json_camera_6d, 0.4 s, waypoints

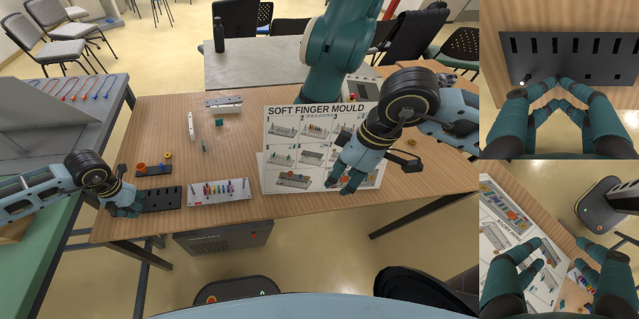R 244 43 445, 0 61 79, -59 64 -49, 48, tips 19 -32 131, 19 32 131, -19 32 131, -19 -32 131. L -327 155 571, 0 61 79, 99 -10 8, 3, tips 19 8 131, 19 -11 131, -19 -6 130, -19 6 130. Base. Camera 590, 0 -61 -79
{"right": {"position": [0.244, 0.043, 0.445], "rotation": [0.807, 0.469, -0.359, -0.591, 0.638, -0.493], "gripper": 0.048, "thumb": [0.019, -0.032, 0.131], "index": [0.019, 0.032, 0.131], "middle": [-0.019, 0.032, 0.131], "ring": [-0.019, -0.032, 0.131]}, "left": {"position": [-0.327, 0.155, 0.571], "rotation": [-0.133, -0.786, 0.604, 0.991, -0.103, 0.083], "gripper": 0.003, "thumb": [0.019, 0.008, 0.131], "index": [0.019, -0.011, 0.131], "middle": [-0.019, -0.006, 0.130], "ring": [-0.019, 0.006, 0.130]}, "base": [0.000, 0.000, 0.000]}

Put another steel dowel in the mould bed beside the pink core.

{"right": {"position": [0.245, 0.043, 0.445], "rotation": [0.807, 0.470, -0.359, -0.591, 0.638, -0.494], "gripper": 0.048, "thumb": [0.019, -0.032, 0.131], "index": [0.019, 0.032, 0.131], "middle": [-0.019, 0.032, 0.131], "ring": [-0.019, -0.032, 0.131]}, "left": {"position": [-0.184, 0.130, 0.567], "rotation": [-0.133, -0.786, 0.603, 0.991, -0.103, 0.083], "gripper": 0.001, "thumb": [0.019, 0.002, 0.128], "index": [0.019, -0.001, 0.128], "middle": [-0.019, 0.000, 0.128], "ring": [-0.019, 0.000, 0.128]}, "base": [0.000, 0.000, 0.000]}
